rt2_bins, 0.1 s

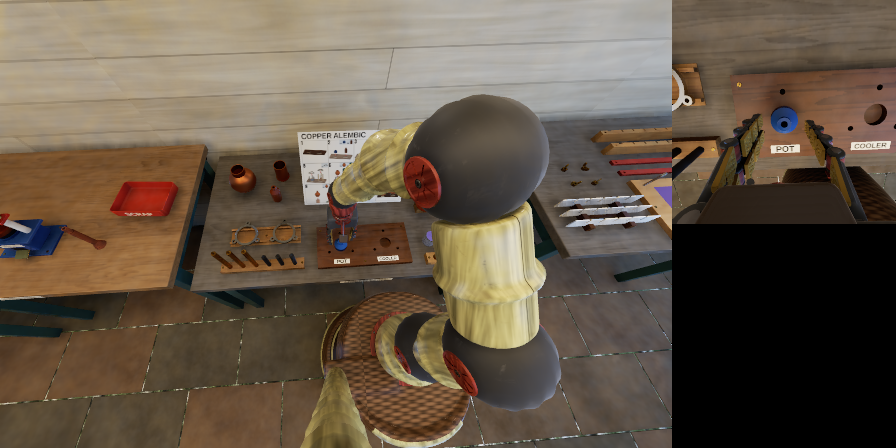R 399 145 89, 1 0 -100, 0 -100 0, 62. Base. Camera 39 189 872, 47 -3 -88, -6 -100 0

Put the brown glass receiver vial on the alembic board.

0 128 128 131 128 128 128 134 128 128 128
